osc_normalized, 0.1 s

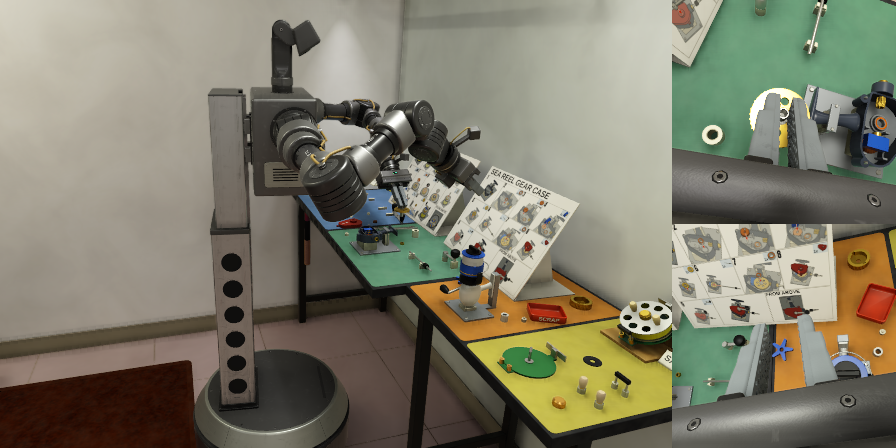R 485 -436 313, 72 31 -62, 30 -95 -12, 24. L 446 8 134, 16 -69 -70, -97 -23 0, 8. Base. Camera -48 -1564 642, 16 93 -34, 99 -16 2

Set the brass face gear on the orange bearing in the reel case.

[0.000, 0.055, -0.121, 0.000, 0.025, 0.103, 0.57, -0.126, -0.066, 0.001, 0.000, 0.000, 0.000, 1.00, 0.000, 0.000, 0.000]
